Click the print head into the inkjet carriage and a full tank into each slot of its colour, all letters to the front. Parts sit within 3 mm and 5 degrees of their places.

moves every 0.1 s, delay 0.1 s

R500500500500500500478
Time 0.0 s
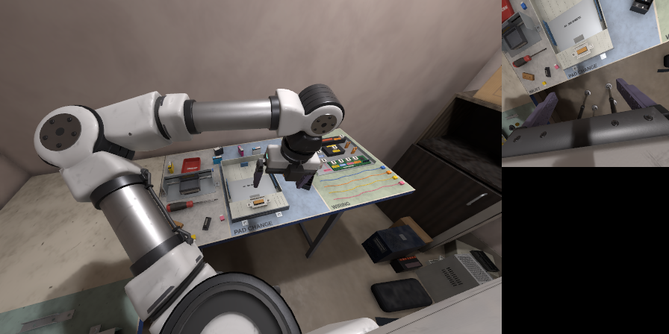C544 R517589322485598514599514508110e436539303

R499503506501496499500
R497508515502490497500
R496515522503484491500
R495522524504482484500
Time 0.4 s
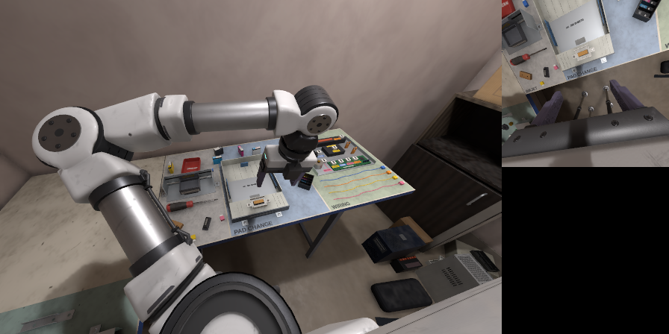C544 R516591326486598515598511517088e436539303

R496526522506481482500
R496526519506482485500
R498518513505487490500
R499508506
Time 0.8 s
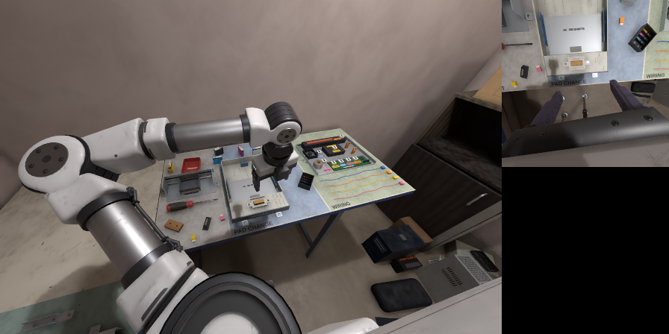C544 R515601335503598520590488541088e427549298

R500502501
hold
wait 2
B501496500
B502491500
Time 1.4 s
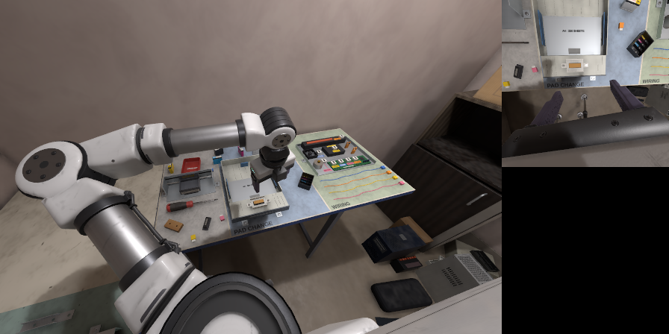C544 R515602335505597522589486543088e425551297

B504484500
B506477500
B508471500
B509466500
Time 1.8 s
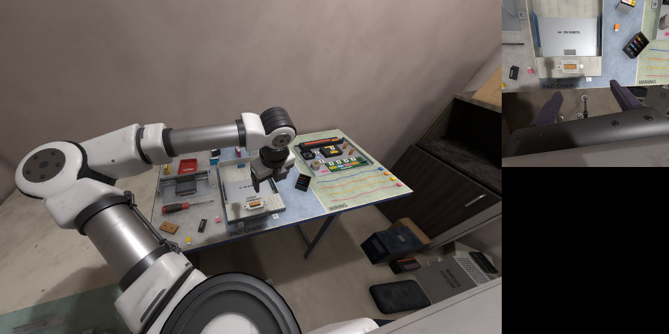C544 R515602335505597522589486543088e425551297

B510463500
B510459500
B511457500
B511456500
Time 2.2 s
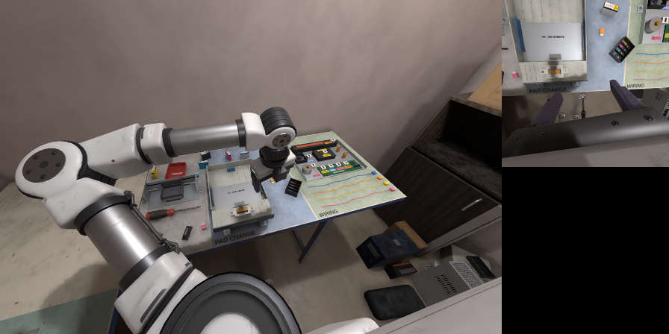C544 R515602335505597522589486543088e425551297

B511456500
B511457500
B511459500
B510462500
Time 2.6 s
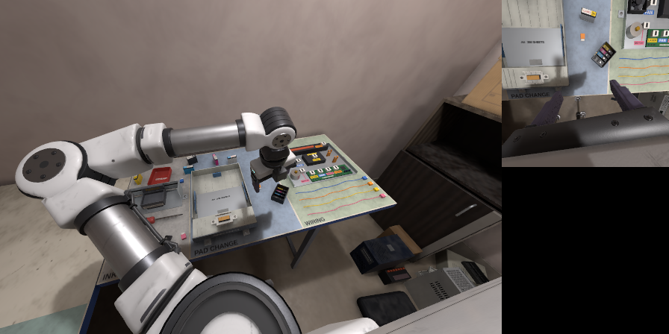C544 R515602335505597522589486543088e425551297

B509466500
B508470500
B506476500
B504482500
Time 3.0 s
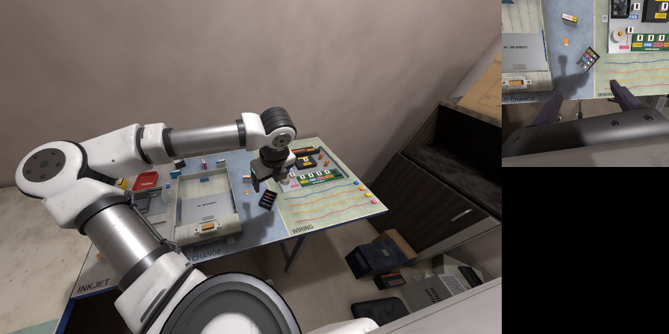C544 R515602335505597522589486543088e425551297

B503489500
hold
hold
hold
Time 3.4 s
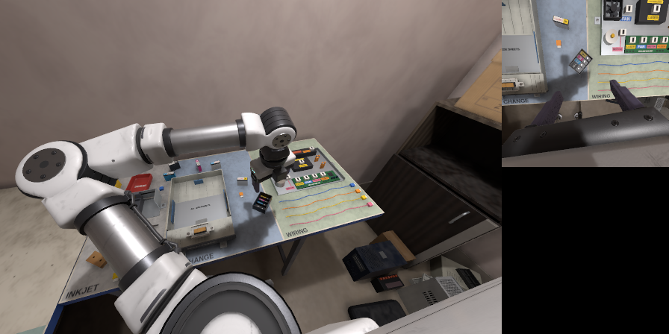C544 R515602335505598522589486543088e425551297

hold
hold
hold
hold
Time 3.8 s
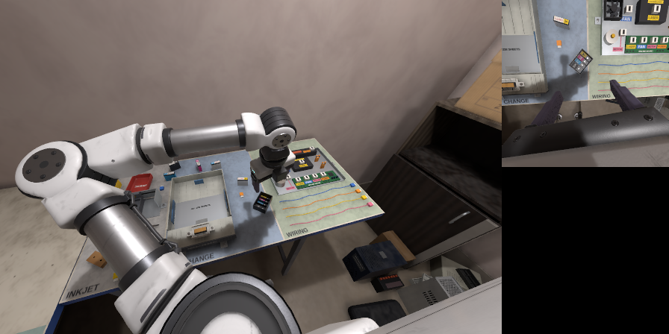C544 R515602335505597522589486543088e425551297

R499505506500494503500
R497513513500488506500
R496523518501482509500e521491520
R496530519501478511500e525504530
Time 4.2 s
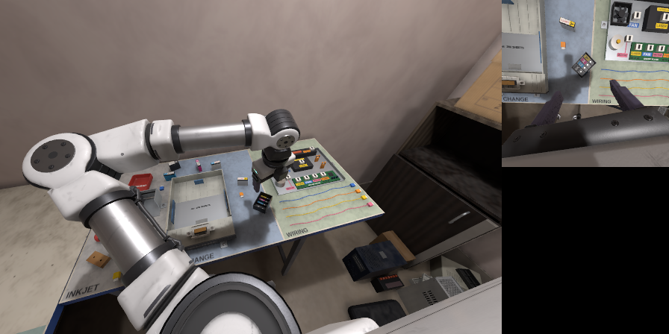C544 R514605339498598522585490552088e427548299

R497535518503475513500e531506535
R497538517505474513500
R497537513507475513500
R498534509507478511500
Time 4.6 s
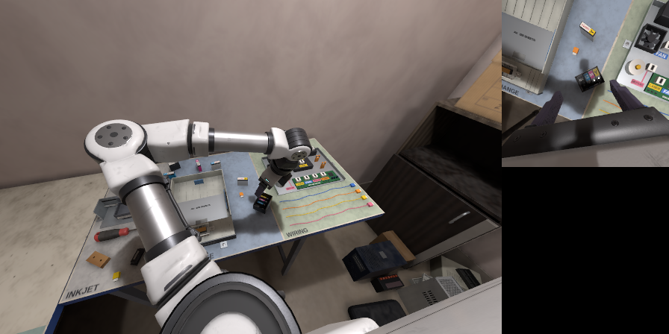C544 R512620346473594521562500578088e439550312

R499528505505485508500
R500522502503491505500
R500512500502496502500
hold
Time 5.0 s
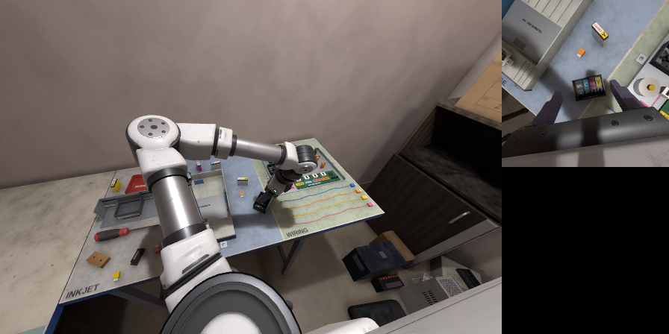C544 R512630348460589520546500589088e450551320

hold
R500500500
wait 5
R498509502
R497518504500500501500
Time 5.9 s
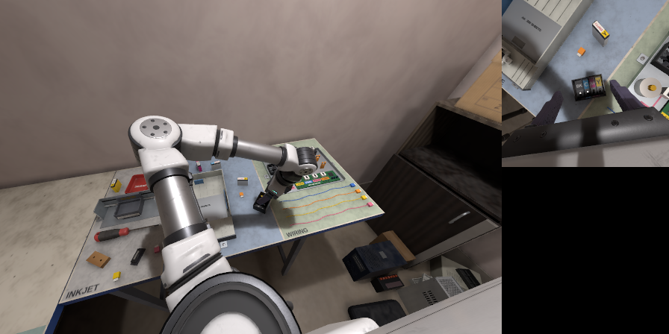C544 R512631348460589521546500589088e450552320

R497528504500501501500
R498531502
R499528501
R499521500
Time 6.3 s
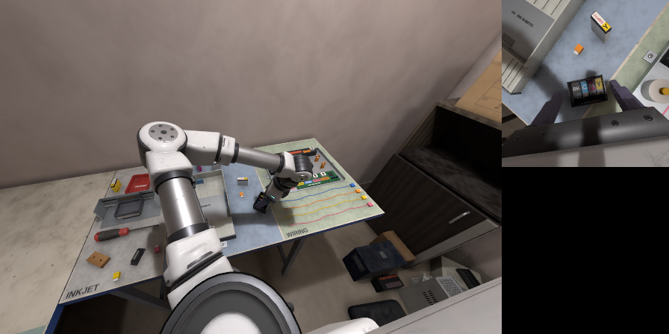C544 R511641349459589521546500589088e451557322

R500512500
hold
hold
hold
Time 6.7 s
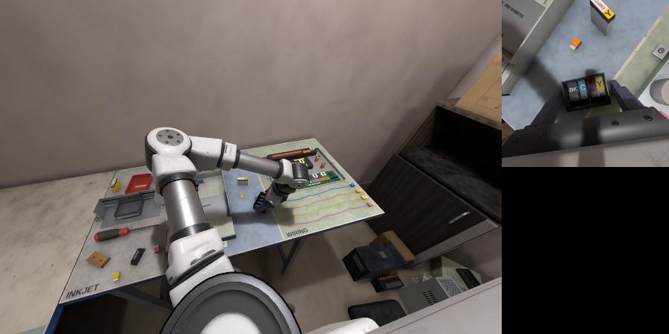C544 R511646349459589521546500589088e452560324

R500499500500500500460
R500500500500500500460
R500500500500500500460
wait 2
R500500500500500500460
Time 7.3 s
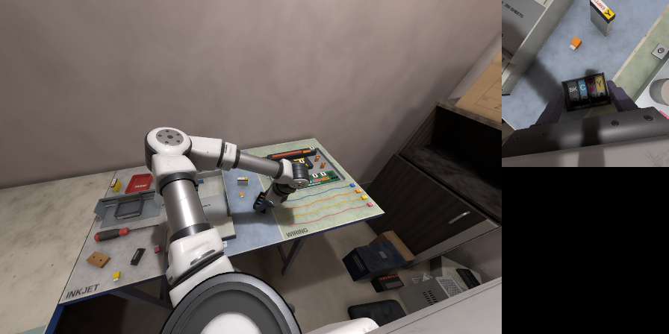C544 R511646349459589521546500589077e452560324

R500500500500500500490
R500500500500500500490
R500500500500500500490
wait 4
R499484500500501499500
R497468501500503498500
R487453504502507493500
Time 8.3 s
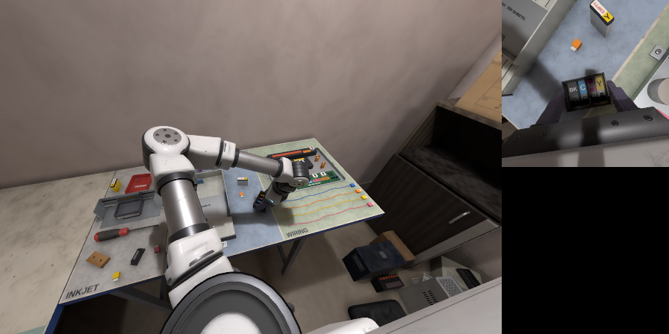C544 R511642349460589522547500588076e451559323

R475450506504511488500
R458456509507513485500e430486432
R447469511508514485500e427503420
R438483512508514489500
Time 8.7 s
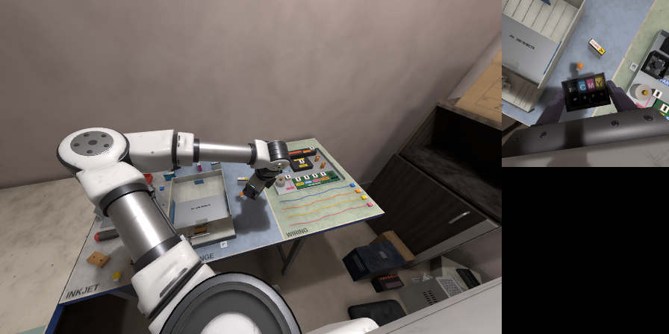C544 R499624352479592532559485579076e432550306

R434493512508513494500
R431498510505511501500
R429500508502510507500
R427500505499509511500
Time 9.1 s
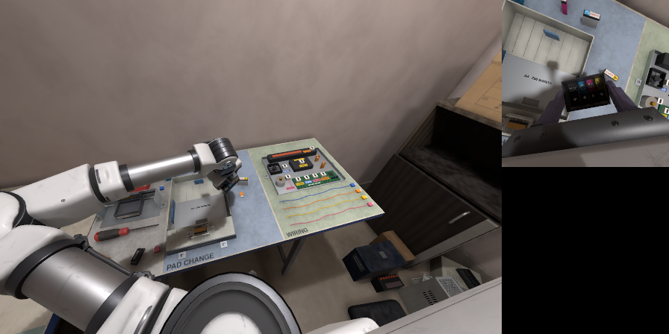C544 R472621357491590543571476566076e411555275

R427501502497509512500
R427500499496509513500
R428500497496509512500
R428500494496509512500
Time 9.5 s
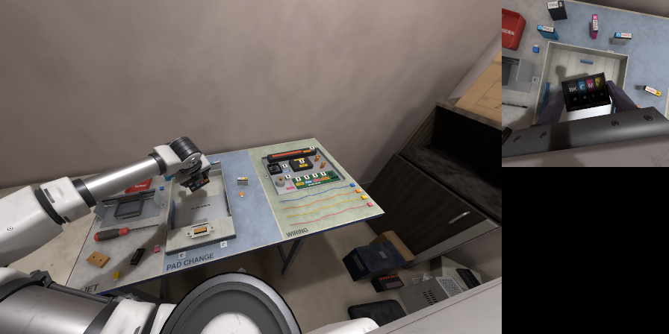C544 R443621358482589541582491557076e407555259

R429500490495509511500
R430500486495509508500
R432500483496510505500
R434500480498511501500
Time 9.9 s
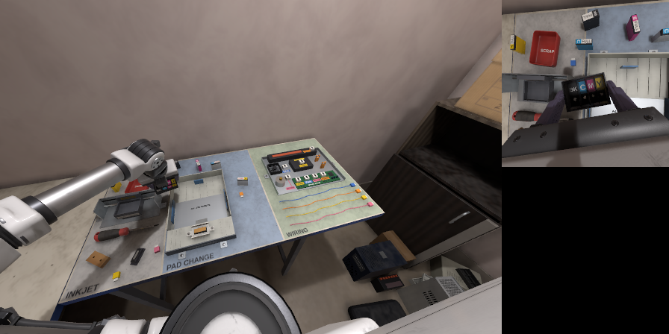C544 R414621354475589538588505546076e407554246

R436500477500512498500
R440501475501511496500
R446504476503511496500
R462510481502508498500
